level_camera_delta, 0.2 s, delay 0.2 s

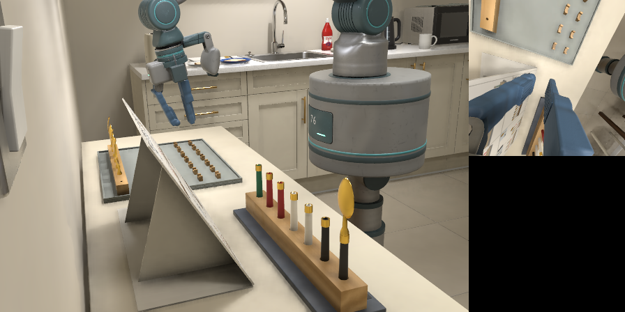R -121 244 1086, 18 98 9, 92 -20 33, 22. Base. Camera 444, -1 30 95, 100 4 0

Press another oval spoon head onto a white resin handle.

R416519557493501509500 B500500500
